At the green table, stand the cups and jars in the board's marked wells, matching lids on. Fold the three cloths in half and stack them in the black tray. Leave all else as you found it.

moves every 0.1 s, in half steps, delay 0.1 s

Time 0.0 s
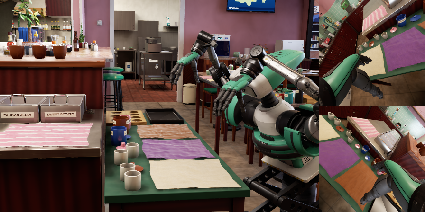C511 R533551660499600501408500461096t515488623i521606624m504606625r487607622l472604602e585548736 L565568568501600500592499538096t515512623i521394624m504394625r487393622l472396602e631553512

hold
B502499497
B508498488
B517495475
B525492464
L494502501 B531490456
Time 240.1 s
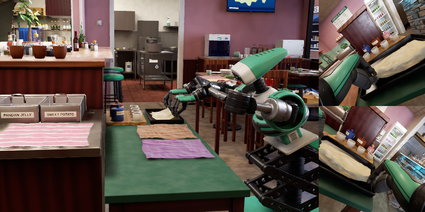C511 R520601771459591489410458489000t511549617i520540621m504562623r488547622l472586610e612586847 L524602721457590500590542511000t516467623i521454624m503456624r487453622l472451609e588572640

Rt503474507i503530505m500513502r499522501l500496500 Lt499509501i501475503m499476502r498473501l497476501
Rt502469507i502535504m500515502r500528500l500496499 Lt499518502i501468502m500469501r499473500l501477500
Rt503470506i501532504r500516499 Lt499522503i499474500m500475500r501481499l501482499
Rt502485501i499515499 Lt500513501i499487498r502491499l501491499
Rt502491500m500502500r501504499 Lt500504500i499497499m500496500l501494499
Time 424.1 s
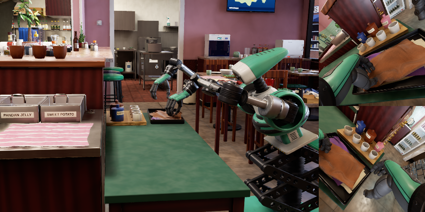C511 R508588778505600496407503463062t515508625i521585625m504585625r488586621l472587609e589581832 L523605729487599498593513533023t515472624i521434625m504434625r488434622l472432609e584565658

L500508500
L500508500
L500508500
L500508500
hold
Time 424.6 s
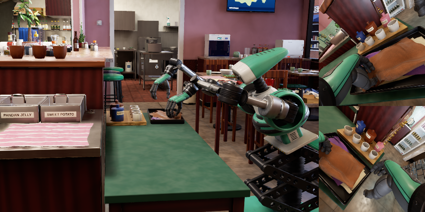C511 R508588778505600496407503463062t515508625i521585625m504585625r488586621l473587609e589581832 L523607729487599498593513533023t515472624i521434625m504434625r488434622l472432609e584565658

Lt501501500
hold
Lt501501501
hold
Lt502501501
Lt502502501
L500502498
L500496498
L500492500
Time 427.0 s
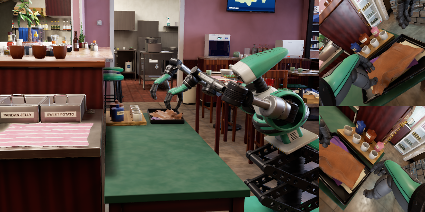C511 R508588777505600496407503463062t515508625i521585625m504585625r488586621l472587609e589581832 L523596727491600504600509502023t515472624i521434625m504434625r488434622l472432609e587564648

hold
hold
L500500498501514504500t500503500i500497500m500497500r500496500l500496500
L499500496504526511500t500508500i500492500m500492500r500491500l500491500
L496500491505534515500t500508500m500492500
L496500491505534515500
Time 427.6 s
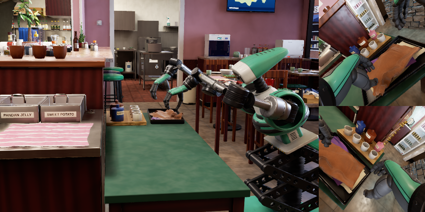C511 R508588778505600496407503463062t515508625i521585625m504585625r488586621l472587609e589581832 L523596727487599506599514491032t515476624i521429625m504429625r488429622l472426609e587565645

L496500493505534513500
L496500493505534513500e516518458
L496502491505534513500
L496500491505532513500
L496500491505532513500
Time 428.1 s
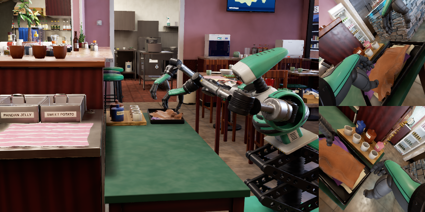C511 R508588778505600496407503463062t515508625i521585625m504585625r488586621l472587609e589581832 L521596726478596516589527463039t515480624i521426625m504426625r488425622l472423609e591571634

L496502493505532513500
L497510493504522509500
L501518496
L505522497
L504522499
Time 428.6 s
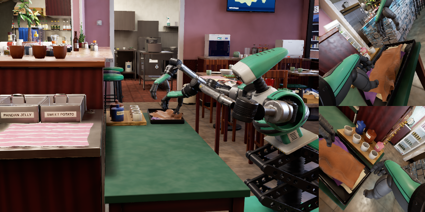C511 R508588777505600496407503463062t515508625i521585625m504585625r488586621l472587609e589581832 L521598724474594523579534449039t515480624i521426625m504426625r488425622l472423609e594577628

L503522497
L503522497
L502518499
L502512500
L502508500
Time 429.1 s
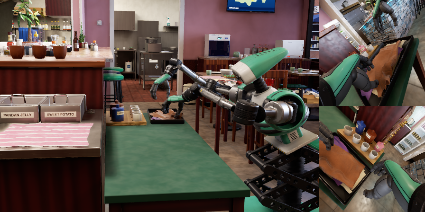C511 R508588777505600496407503463062t515508625i521585625m504585625r488586621l472587609e589581832 L521603724474594523579534449039t515480624i521426625m504426625r488425622l472423609e594580626

L502508500
L500508498
L500508498
L500506500
hold
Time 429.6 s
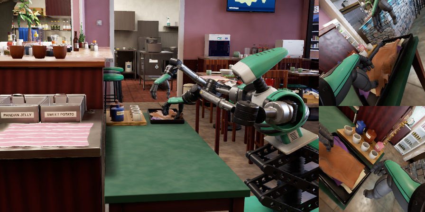C511 R508588778505600496407503463062t515508625i521585625m504585625r488586621l473587609e589581832 L521605724474594523579534449039t515480624i521426625m504426625r488425622l472423609e594581626

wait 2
L500502500t500501500
L500504500t500502500
L498504500
L494502499
L492502498t500502501e500494502
L492502498
L492502498
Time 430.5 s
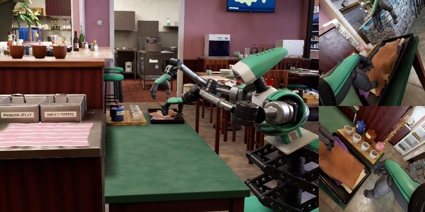C511 R509588778505600496407503463062t515508625i521585625m504585625r488586621l472587609e589581832 L521606724474594523579534449039t516480624i521426625m504426625r488425622l472423609e594581626

L492504498
L492504498t499502500
L492502498
L492502498
L492502500t498503500
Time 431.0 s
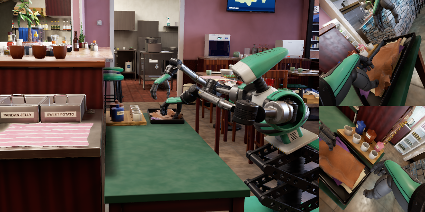C511 R509588778505600496407503463062t515508625i521585625m504585625r488586621l472587609e589581832 L519605723474594523579534449039t516480624i521426625m504426625r488425622l472423609e594580627

L492502500
L492502498
L492504498
L494504499t499501500
L496502499
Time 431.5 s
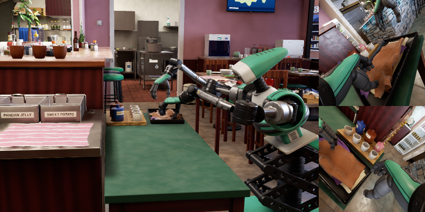C511 R509588778505600496407503463062t515508625i521585625m504585625r488586621l472587609e589581832 L517605723474594523579534449040t515481624i521426625m504426625r488425622l472423609e593580627

hold
hold
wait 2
L500492500t500496500i500505500m500505500r500505500l500506500
L498482500t500495500
L498472500i500505500m500505500r500505500l500506500
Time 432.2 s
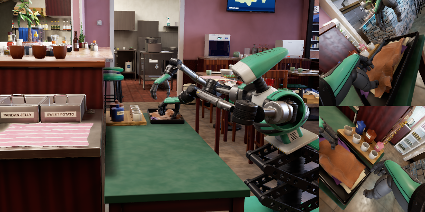C511 R509588778505600496407503463062t515508625i521585625m504585625r488586621l473587609e589581832 L517605723474594523579534449039t515481624i521427625m504427625r488426622l472424609e593580628

L500472500500498500500t500496500i500504500m500504500r500504500l501503500
L509480496499488496500t500496500
L516490493496480489500m500501500r500506500l500505500
L520496492497474485500t501487497i500507498m500504499r500503500l500503500
L522496493495472485500t500498500i500501500m500501500r499500500l500499500e497472512
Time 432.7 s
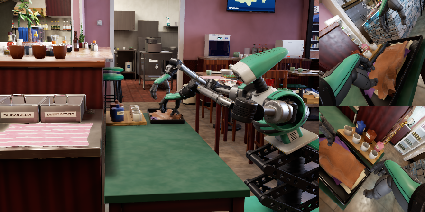C511 R508588777505600496407503463062t515508625i521585625m504585625r488586621l473587609e589581832 L518600722476595520584531455026t515474624i521433625m504433625r488433622l473431609e593577629

L522496493495472485500t500501500i500499500r500498500l500498500e497472514
L520496492495472485500l500498500e497474514
L520498492496474483500m500499500
L520498492495474485500
L520496492495472485500
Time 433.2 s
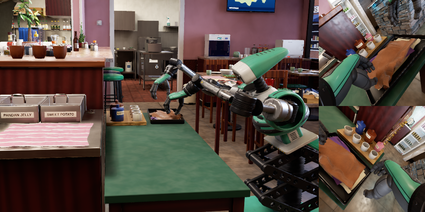C511 R509588778505600496407503463062t515508625i521585625m504585625r488586621l472587609e589581832 L523600719486598512595517475023t515472624i521434625m504434625r488433622l472431609e592571632

L520496492495474487500
L513498495498484489500
L505500497499494496500
hold
hold
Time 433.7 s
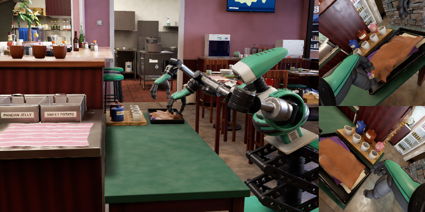C511 R508588778505600496407503463062t515508625i521585625m504585625r488586621l472587609e589581832 L527600718494599508599507492024t515472624i521434625m504434625r488433622l472431609e591568635

hold
L501506502
L500514502502500499500
L500520502504500499500
L498518500504500499500
L500518500504500499500
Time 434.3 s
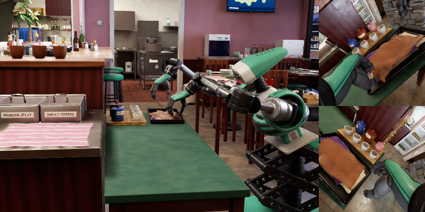C511 R508588778505600496407503463062t515508625i521585625m504585625r488586621l473587609e589581832 L527602718494599509599507492024t515472624i521434625m504434625r488433622l472431609e591570635

L500518500505500497500
L500518502
L500518502502500499500
hold
L500504500
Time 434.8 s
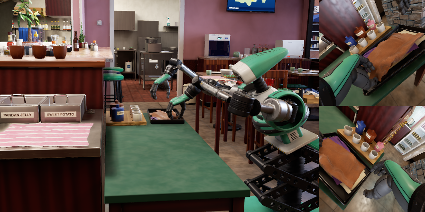C511 R508588778505600496407503463062t515508625i521585625m504585625r488586621l473587609e589581832 L527607718496599512600505492024t515472624i521434625m504434625r488433622l472431609e591573634

hold
hold
Lt500496500i500504500m500504500r500506500l500505500
hold
Lm500504500l500505500
Lt500497500i500504500m500505500r500506500l500505500
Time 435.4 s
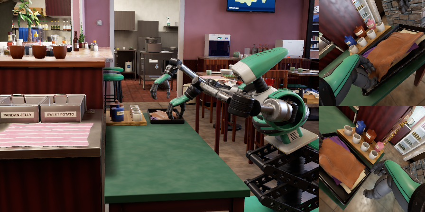C511 R508588778505600496407503463062t515508625i521585625m504585625r488586621l472587609e589581832 L527607718496599512600505492017t515469624i521437625m504437625r488438622l472436609e591573634

Lt500497500i500504500r500506500l500505500
Li500504500m500505500r500506500l500505500
Lt500497500i500504500m500505500r500506500l500505500
Lt500497500i500504500m500505500r500506500l500505500
Lt500496500i500504500m500505500r500506500l500505500
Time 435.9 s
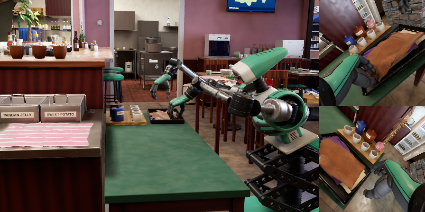C511 R508588778505600496407503463062t515508625i521585625m504585625r488586621l472587609e589581832 L527607718496599512600505492008t515466624i521442625m504443625r488447622l472443609e591573634

Lt500496500i500505500m500505500r500505499l501505500
Lt500496500i500505500m500505500l501505500
Lt499496500i500505500m500505500l501505500
Lt499496500i500505499m500505499r500501500l500503500
Lt500496500i500505499m500504500
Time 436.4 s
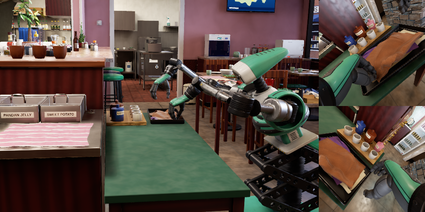C511 R508588778505600496407503463062t515508625i521585625m504585625r488586621l472587609e589581832 L527607718496599512600505492000t515461624i521448626m504450626r488452621l473450609e591573634

Lt500495500
Lt500494500
Lt500493500
Lt501491497i499505498m500503498
Lt502476490i498514494m501506496
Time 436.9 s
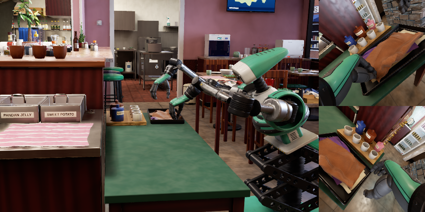C511 R508588778505600496407503463062t515508625i521585625m504585625r488586621l472587609e589581832 L527607718496599512600505492000t515459626i521450626m504453626r488453621l472451609e591573634

Lt504464482i497521490m501510494
Lt505462479i497523488
Lt505464480
Lt504464480i496524488
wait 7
L502484500497494497500t503468483i496520490m498508495r500498500l500498500e500480508
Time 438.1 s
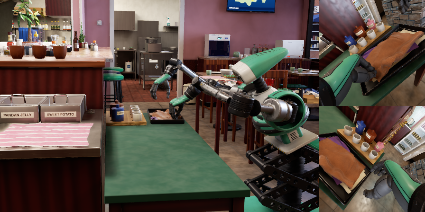C511 R508588778505600496407503463062t515508625i521585625m504585625r488586621l473587609e589581832 L527607718496599512600505492000t516455625i523449626m507454625r488453621l472451609e591573634

L501470502493488496500t501488494i498504498m497497499r499492501l499493501
L500466508493484494500t499513500i499490500m498485500r499479502l499483501
L501476515496480491500t498519500i499485499m498481501r500485500l500480500
L500482516498478489500i499487499m499485501r501491499l501486499
L500484516498478491500t499513500m499489500r501494499
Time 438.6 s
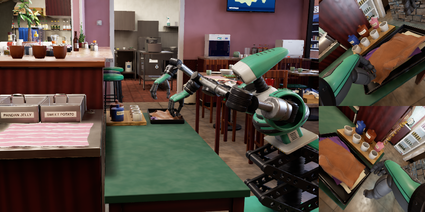C511 R509588778505600496407503463062t515508625i521585625m504585625r488586621l472587609e589581832 L527602720499600508600501502005t516462624i522441626m505442625r487437623l471437610e589568639

L500490510499486496500i499496500l501497500
hold
Li500499500l500499500
L500500498500500500500
hold
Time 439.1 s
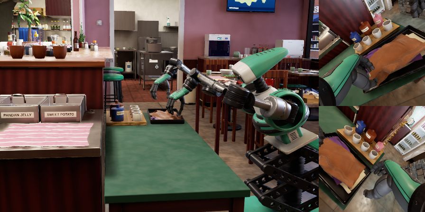C511 R508588777505600496407503463062t515508625i521585625m504585625r488586621l472587609e589581832 L527600722502600507599497512028t515475624i521432625m504431625r488431622l473429609e587566645

hold
L500506500500500498500
L500514500
L502520500502500499500
L502520500502500499500
L502520500503500497500
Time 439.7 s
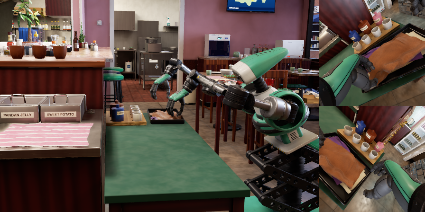C511 R508588778505600496407503463062t515508625i521585625m504585625r488586621l472587609e589581832 L527603722503600508599496513028t515475624i521431625m504431625r488431622l472429609e587567644

L502518500
L502512500
hold
hold
hold
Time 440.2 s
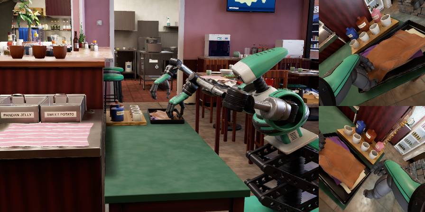C511 R508588778505600496407503463062t515508625i521585625m504585625r488586621l472587609e589581832 L527606722505599509599494513028t515475624i521431625m504431625r488431622l472429609e587569644

L498500500t500496500i500505500m500504500r500506500l500505500
L496500499500500502500
L496500499501500504500t500496500i500505500m500504500r500506500l500505500
L498498500501500504500t500497500i500506500m500504500r500506500l500505500
L498498500499500504500t500497500i500505500m500504500r500506500l500505500
L498500500499500504500t500497500i500506500m500504500r500506500l500505500
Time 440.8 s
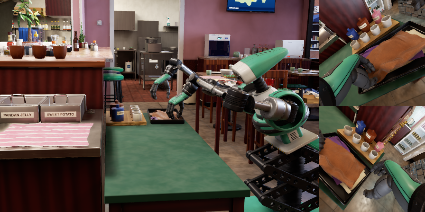C511 R508588778505600496407503463062t515508625i521585625m504585625r488586621l472587609e589581832 L526606722503600510599496513018t515470624i521438626m504437625r488439622l472436609e587569643

L498500500499500504500t500497500i500506500m500504500r500506500l500505500
L496500499499500504500t500496500i500506500m500504500r500506500l500505500
L496500499t500496500i500506499m500504500r500506500l500505500
L498500500499500504500t500496500i500506499m500504500r500506499l500506500
Lt500496500i500505499m500504500r500506499l501506500
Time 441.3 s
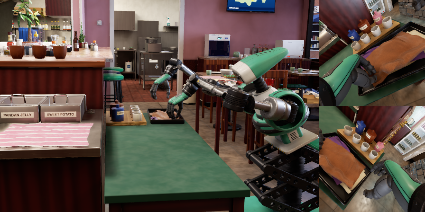C511 R508588778505600496407503463062t515508625i521585625m504585625r488586621l472587609e589581832 L525607722500600509599499513005t515465624i521447625m504443625r488448622l472444609e587569643

Lt500496500i500504500m500504500l501506500
Lt500495500i500504499m500504500r500502500
Lt500494500m500505500l500503500
Lt500493500m500505500
Lt500497499m500505500
